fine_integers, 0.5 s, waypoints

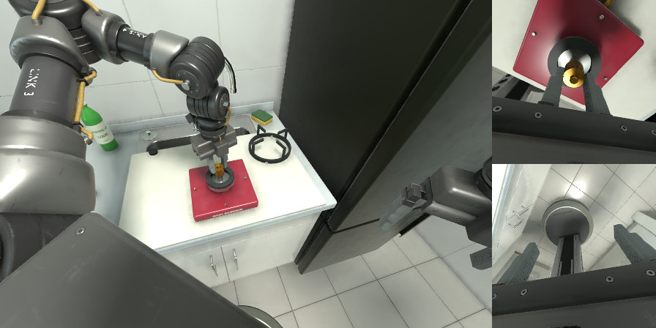R 356 -153 272, 0 0 -100, 0 -100 0, 110. L 426 294 142, 0 0 -100, 89 -45 0, 29. Base. Head 28 47. Camera 121 38 562, 61 32 -73, 47 -88 0
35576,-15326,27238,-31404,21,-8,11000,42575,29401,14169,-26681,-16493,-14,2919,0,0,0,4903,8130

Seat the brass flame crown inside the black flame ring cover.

35488,-15455,27209,-31400,12,-18,11000,42588,29405,13396,-26725,-16513,30,0,77,0,-6,4890,8130
